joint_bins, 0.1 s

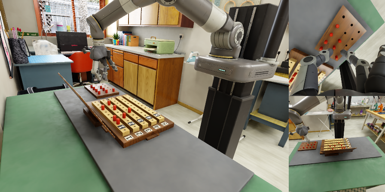R joints -2 65 -60 82 31 79 51, 587 -357 113, -6 -5 -100, -73 -68 7, 22, tips 0 -24 176, 30 125 157, 0 22 178, -30 123 159. Torso joints 844. Camera 817 528 362, -47 -80 -37, -87 49 6

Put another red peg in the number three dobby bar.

132 133 131 124 131 125 128 37 128 128 128 128 128 128 128 128 128 128 128 128 128
